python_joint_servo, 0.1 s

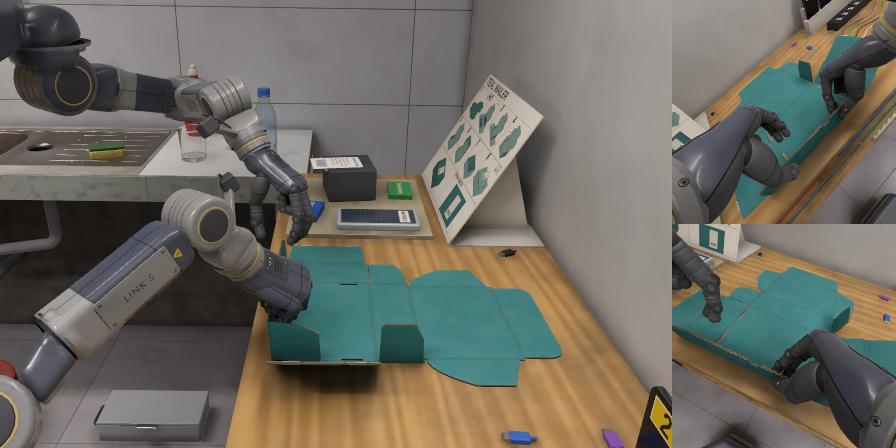R joints 43 43 -74 107 40 -75 52, 469 -40 847, -14 43 -89, 99 9 -11, 0, tips 16 34 124, 25 46 124, 6 46 123, -10 41 57, -22 41 51. L joints 52 75 -85 115 60 -65 47, 456 90 909, -6 -20 -98, -94 35 -1, 42, tips 15 -18 124, 23 -76 126, 6 -75 125, -10 -41 65, -22 -39 59. Torso joints 508. Base. Camera 550 -839 1335, 0 92 -40, 100 0 1
right.servo_j([0.751, 0.750, -1.289, 1.871, 0.701, -1.305, 0.910])
right.gripper.move(0.000)
right.move_thumb(0.016, 0.034, 0.124)
right.move_index(0.025, 0.046, 0.124)
right.move_middle(0.006, 0.046, 0.123)
right.move_ring(-0.010, 0.041, 0.057)
right.move_little(-0.022, 0.041, 0.051)
left.servo_j([0.912, 1.303, -1.489, 2.005, 1.054, -1.137, 0.817])
left.gripper.move(0.042)
left.move_thumb(0.015, -0.018, 0.124)
left.move_index(0.023, -0.076, 0.126)
left.move_middle(0.006, -0.075, 0.125)
left.move_ring(-0.010, -0.041, 0.065)
left.move_little(-0.022, -0.039, 0.059)
torso.move(0.508)
base.move(0.000, 0.000, 0.000)

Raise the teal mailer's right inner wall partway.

right.servo_j([0.751, 0.740, -1.303, 1.858, 0.689, -1.297, 0.904])
right.move_thumb(0.019, 0.065, 0.110)
right.move_index(0.020, 0.037, 0.119)
right.move_middle(0.005, 0.035, 0.117)
right.move_ring(-0.011, 0.041, 0.057)
right.move_little(-0.021, 0.041, 0.052)
left.servo_j([0.959, 1.354, -1.497, 1.977, 1.159, -1.095, 0.593])
left.move_thumb(0.015, -0.019, 0.124)
left.move_index(0.023, -0.075, 0.126)
left.move_middle(0.007, -0.075, 0.126)
left.move_ring(-0.010, -0.040, 0.066)
left.move_little(-0.021, -0.039, 0.059)
